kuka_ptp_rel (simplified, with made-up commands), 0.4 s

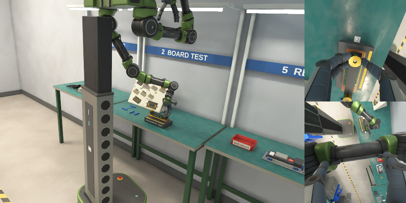R joints -2 78 129 -1 113 1, 266 -215 1619, 0 0 -100, 100 0 0, 126, tips 0 -75 146, 12 74 147, -12 74 147. L joints -35 24 53 31 -102 51, 437 -94 899, 1 0 -100, -96 -29 -1, 21, tips 0 20 145, 12 -17 145, -12 -18 146. Torso joints 823. Base. Camera -719 -1320 1572, 60 73 -32, 79 -61 6

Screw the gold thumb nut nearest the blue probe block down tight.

L: PTP_REL {A1 -5.48, A2 5.03, A3 -8.48, A4 -26.54, A5 -5.99, A6 -42.48}
L: GRIP(6.0)
